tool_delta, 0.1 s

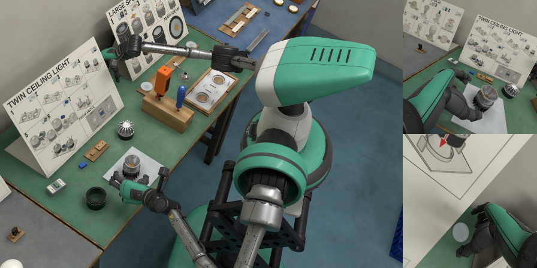R -136 1339 1349, -1 100 0, -88 -1 48, 65, tips 15 -8 124, 15 101 125, 6 43 75, -10 40 66, -21 39 60. L 5 1302 854, -7 58 81, 100 1 7, 80, tips 15 1 124, 24 -94 126, 7 -94 125, -10 -40 66, -21 -39 59. Base. Camera 1384, 14 77 63, 98 -18 0

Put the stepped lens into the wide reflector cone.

R500498506499500497479t500515497i500485495m500500500r500500500l500500500 L500500500t500500500i500500500m500500500r500500499l500500500 B500500500
